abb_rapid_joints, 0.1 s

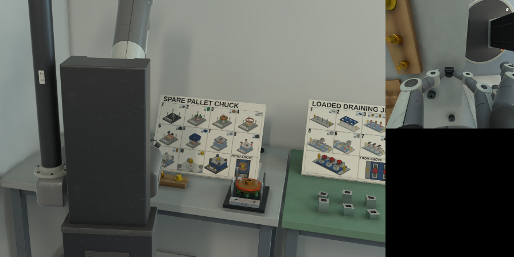R joints 7 28 10 142 -23 15 -147, 371 19 796, -4 0 -100, -96 26 4, 18, tips 0 -23 176, 30 115 164, 0 18 178, -30 115 165. Torso joints 742. Base. Camera -1226 -231 1575, 94 2 -34, 4 -100 3
MoveAbsJ [6.6,28.0,10.0,142.3,-23.1,15.1,-147.5], vmax, fine, tool0;
g_MoveTo 17.9;
Set_thumb [0.0,-23.1,175.9];
Set_index [30.3,115.4,164.3];
Set_middle [0.0,18.2,178.0];
Set_ring [-30.3,115.4,164.6];
Set_torso [742.4];
Set_base [0.0,0.0,0.0];

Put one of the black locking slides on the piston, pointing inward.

MoveAbsJ [12.4,24.9,8.9,142.5,-18.0,17.5,-143.0], vmax, fine, tool0;
g_MoveTo 3.4;
Set_thumb [0.0,-18.5,174.8];
Set_index [30.3,107.4,169.3];
Set_middle [0.0,11.4,175.9];
Set_ring [-30.3,110.0,168.6];
